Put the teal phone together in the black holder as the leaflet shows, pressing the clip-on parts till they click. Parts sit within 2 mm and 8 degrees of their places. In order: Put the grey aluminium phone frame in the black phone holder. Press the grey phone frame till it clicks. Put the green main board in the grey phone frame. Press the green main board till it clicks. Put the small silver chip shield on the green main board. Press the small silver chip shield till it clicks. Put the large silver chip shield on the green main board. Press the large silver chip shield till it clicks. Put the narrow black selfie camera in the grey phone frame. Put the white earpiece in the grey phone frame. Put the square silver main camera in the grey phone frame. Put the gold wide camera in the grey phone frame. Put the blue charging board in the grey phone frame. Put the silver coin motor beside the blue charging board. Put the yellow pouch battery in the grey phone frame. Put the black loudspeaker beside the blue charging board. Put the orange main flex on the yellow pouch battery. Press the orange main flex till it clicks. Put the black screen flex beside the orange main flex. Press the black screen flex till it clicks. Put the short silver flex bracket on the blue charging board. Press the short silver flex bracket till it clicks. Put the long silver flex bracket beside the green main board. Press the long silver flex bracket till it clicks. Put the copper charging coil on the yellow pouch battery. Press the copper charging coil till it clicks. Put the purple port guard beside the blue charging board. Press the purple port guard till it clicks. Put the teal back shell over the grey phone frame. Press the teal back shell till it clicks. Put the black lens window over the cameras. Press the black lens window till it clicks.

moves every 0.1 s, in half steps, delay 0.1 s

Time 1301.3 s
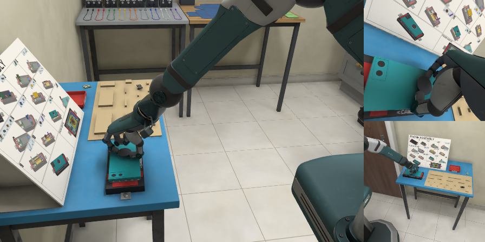C532 R466624416500600500407500536021t517522607i517570608m506545563e553510386

Rt499499500i499503500m500499503
Rt500501499m500499507
Rm500498507
Rm500500506
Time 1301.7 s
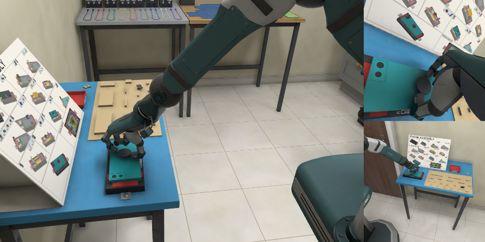C532 R466624416500600500407500536025t516519607i516574608m506544566e553510386

Rm500500505
hold
hold
R500490500
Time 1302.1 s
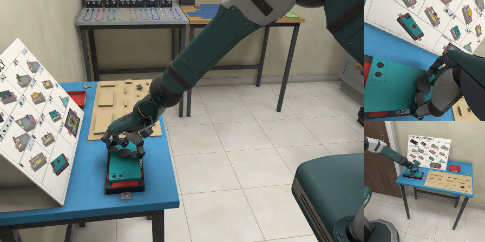C532 R466624416500600500407500536024t516519606i516575608m506543573e553510386

R503480499t501504500i501495500
R507482498
R509492497i501495500
R507498498499500497500i500495500
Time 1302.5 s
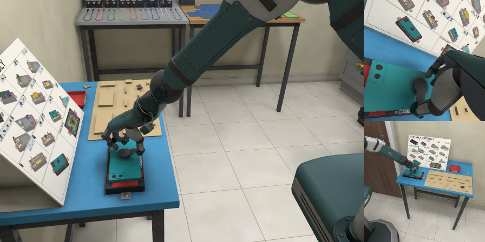C532 R466621415500600500407500536020t517522606i517571608m506543574e554508385

Rt500503500i500495500
R500500500500500500500i500495500
R500500500t500503500i500495500
Rt501503500i501495500
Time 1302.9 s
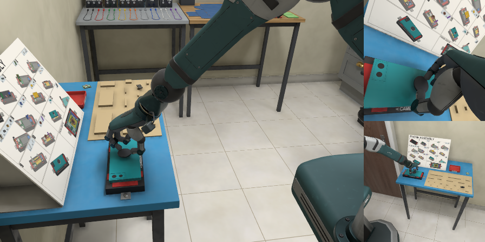C532 R467621415500600500407500536014t517525606i517565608m506543574e554508385

Rt501503500i501495500
Rt501504500i501495500
Rt500504500i500495500
Rt500504500i500495500
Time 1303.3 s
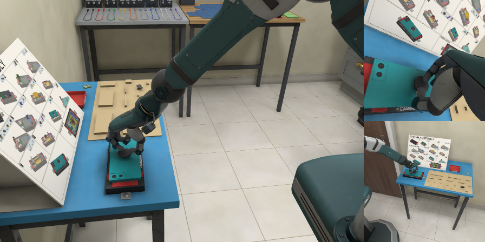C532 R467621415500600500407500536007t518529606i519559608m506543574e554507385

Rt500504500i501495500
Rt500504500i501495500
Rt500504500
R500504500t500504500
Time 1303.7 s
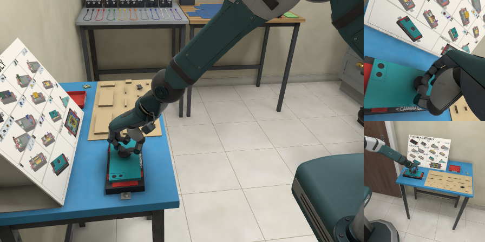C532 R467621415500600500407500536000t518534607i519553608m506543574e554507385

R500508500t500504500
R502514501t500504500
R504516499t500504500
R506520500t500505500
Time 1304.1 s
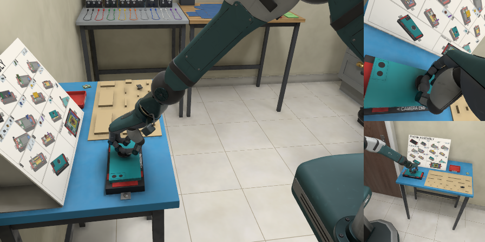C532 R467623415500600500407500536000t518538607i520551608m506543574e554508385

R506526500t501504497i501495497m500500499
R508532500t501508495i501491495m500500497
R509536499t502512492i502487492
R511536497i501488494m500500497
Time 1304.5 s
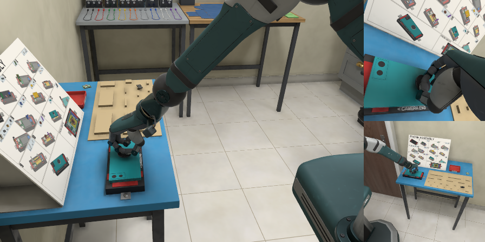C532 R467623415499600500407499537000t518541605i521551605m506543573e553509385

R511538497m500500497
Rm500500497
R511536499m500500497
R508526500m500500497
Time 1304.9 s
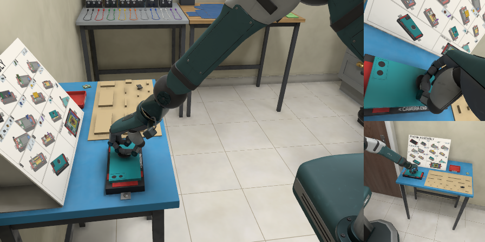C532 R467624415498600501407497537000t518541604i520551605m506543568e553509385

R506512500m500500497
R504500501m500500497
R502488501i502488494m500501498
R502488501m500501498
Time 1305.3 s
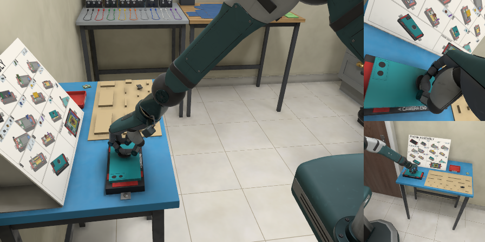C532 R467623415500600500407500537000t518541605i520550606m506543564e554508385

R499492502i502488493m500501499
Rt502513492m500501499
hold
Rt502514492
Rt502511494i502490494m500501498
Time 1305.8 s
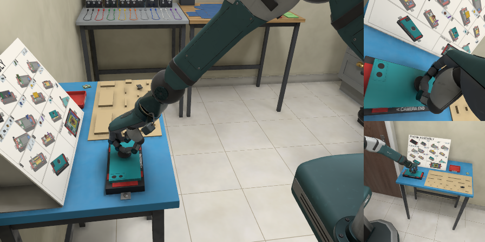C532 R467622415500600500407500536000t517540606i520550607m506545563e554508385

Rt501506496i501495496m500501497
R502498501t500502498i500499499
Rt500500499i500501500m500499501
Rm500498504
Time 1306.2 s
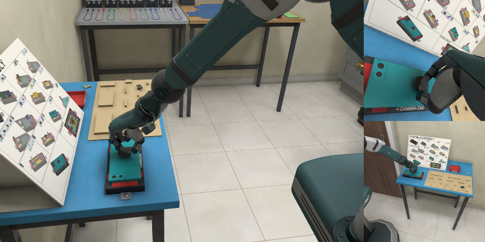C532 R467621415500600500407500536000t517540606i519551607m506546560e554508385

Rm500498506
hold
R504496514499504502500t500498500i500503500
R509490530497510501500t500490502i499513501m500499503
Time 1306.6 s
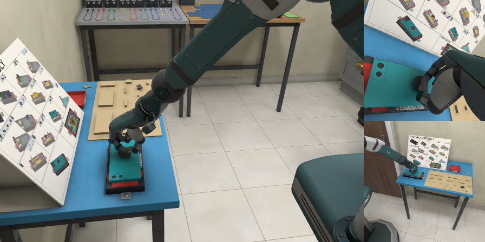C532 R467621415500600500407500537000t517539606i519552607m506544566e554508385

R518490558495518503500t499481501i497521501m500500507
R526494585495524503500t499482500i497519500
R534500607494530505500m500501505
R536500620494532506500
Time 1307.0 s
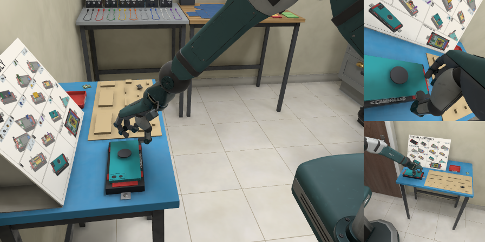C532 R471620429498600497413500550022t516521607i517573608m506543572e557507389

R539500625494534506500t500499500
R541500626494534505500
R541500624494532505500t500501500i500499500
R542500626496532507500
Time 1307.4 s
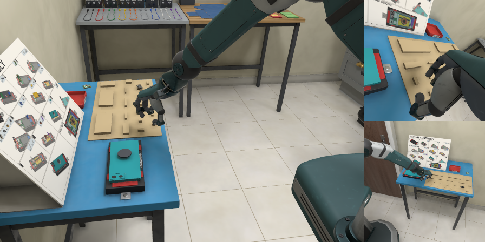C532 R479620454493599493428500570025t516519606i516575608m506544574e560510399

R542500626496532507500
R541500624496530507500
R541498624498530508500
R541498626498530508500
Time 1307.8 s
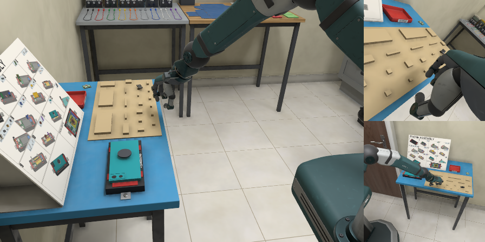C532 R487620480486599492446499584024t516520606i516574608m506544574e563515410

R541500626496528507500
R541500624496528507500
R542500622498528508500
R540500619500526508500
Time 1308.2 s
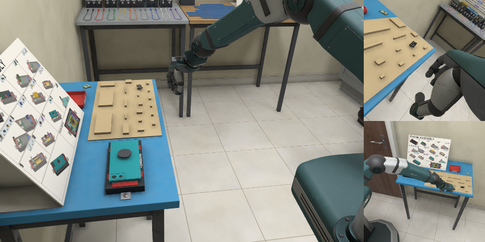C532 R495619506479597492465500594024t516520606i516574608m506544574e566525421

R535500603500522508500
R529500582500518506500
R518498550501510504500
R508500521
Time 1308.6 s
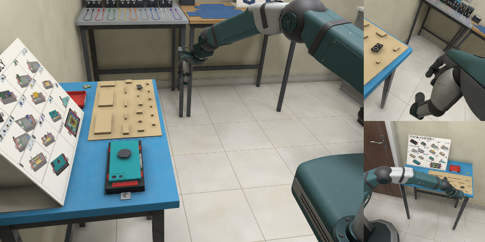C532 R502619525473596494479500598024t516520606i516574608m506544574e569538430

hold
hold
R502500501500500500500
B506500506
B519500518
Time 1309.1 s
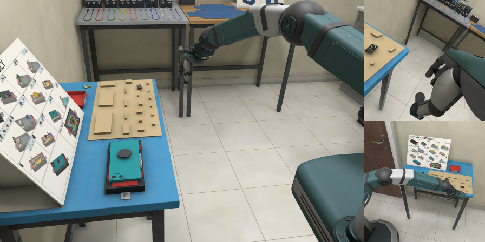C532 R502619527473596495480500598024t516520606i516574608m506544574e569540431

R497502501 B535501533
R497504503 B548502545
B553502549
R498500499 B550502546
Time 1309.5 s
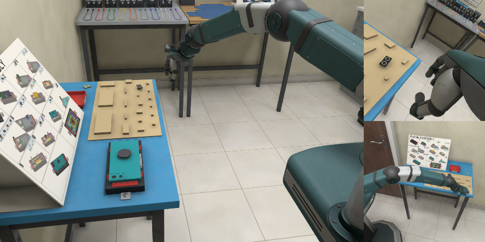C532 R485619529473596492472500596024t516520606i516574608m506544574e560540440

B540501538
R501498498 B525501524
hold
R504496499
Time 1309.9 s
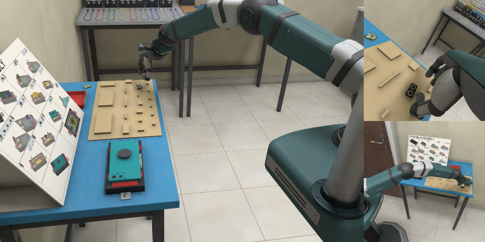C532 R463620531475596489461500592024t516520606i516574608m506544574e548540450

hold
hold
hold
hold
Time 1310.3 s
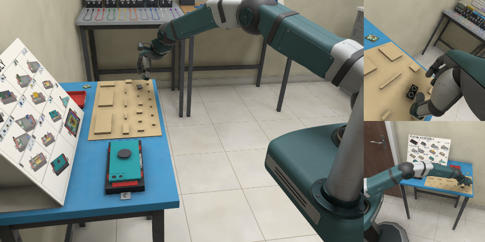C532 R463619531475596489461500592024t516520606i516574608m506544574e548540451

R496514499
R492532498
R490544497500498500500
R492542498
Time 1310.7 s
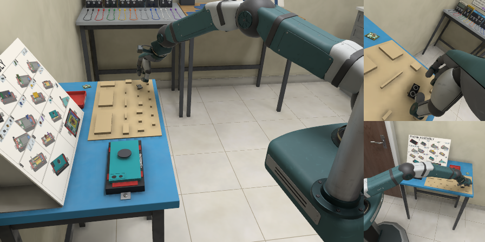C532 R462622531475596489461500592024t516520606i516574608m506544574e547542451

R497534497
R499520497
R500508500
hold
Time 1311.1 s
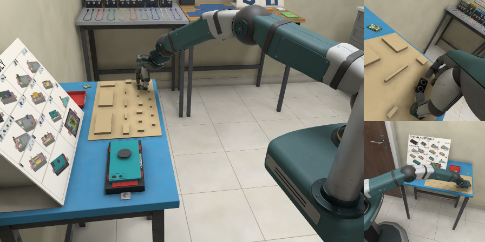C532 R461629530475596489460500592024t516520606i516574608m506544574e546547452

hold
Rt501504500i501495500
hold
Ri501495500
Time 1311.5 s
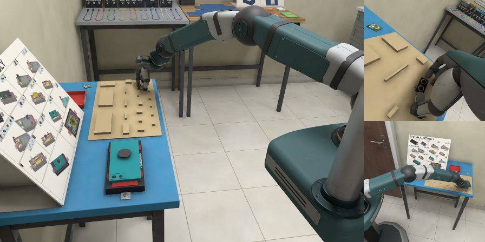C532 R461630530475596489460500592021t517521606i517571608m506544574e546547452

Rt500503500i500495500
Ri500495500
Rt500499500i500499500
Rt500500499i500498498m500500499
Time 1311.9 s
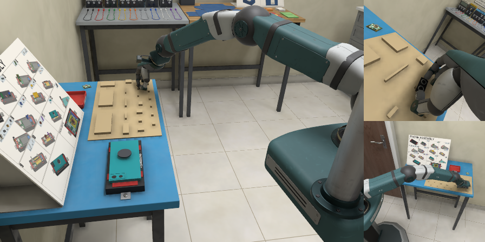C532 R461630530475596489460500592017t517524607i517567608m506544574e546547452

Rm500500497
Rt500503499i500497499
Rm500500497
Rm500500497
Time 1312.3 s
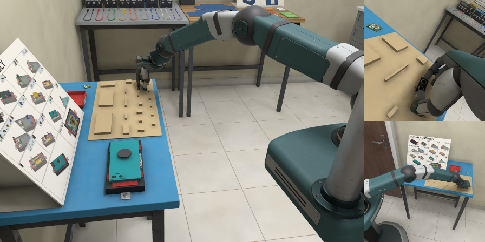C532 R461630530475596489460500592017t517524606i517567608m506544571e546547452

hold
hold
R501478498
R499456491500498500500
